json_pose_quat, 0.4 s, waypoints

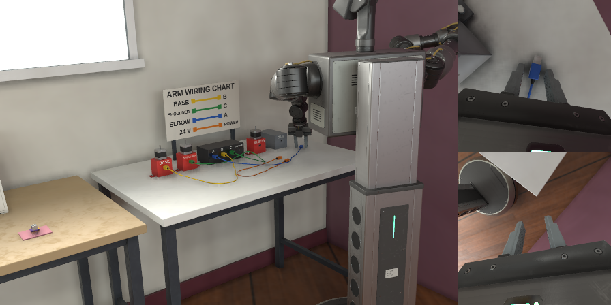R 401 -308 211, 5 13 -99, 94 -35 0, 36. L 694 -20 16, 30 -18 -94, -50 -86 0, 36. Base. Camera -1508 854 636, 94 -22 -26, -24 -97 -4
{"right": {"position": [0.401, -0.308, 0.211], "rotation": [0.040, -0.819, -0.570, -0.057], "gripper": 0.036}, "left": {"position": [0.694, -0.020, 0.016], "rotation": [0.047, 0.951, -0.256, 0.169], "gripper": 0.036}, "base": [0.000, 0.000, 0.000]}

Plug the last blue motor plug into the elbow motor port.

{"left": {"rotation": [0.044, 0.950, -0.257, 0.171], "gripper": 0.000}}
